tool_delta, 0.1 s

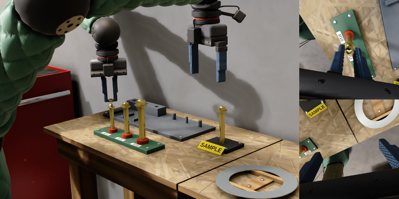R 129 256 1199, 0 100 0, 44 0 -90, 110. L -140 390 1515, 0 100 0, 100 0 9, 18. Camera 506, -1 26 97, 100 5 0

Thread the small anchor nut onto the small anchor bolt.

R500500500 L499500504500500492482
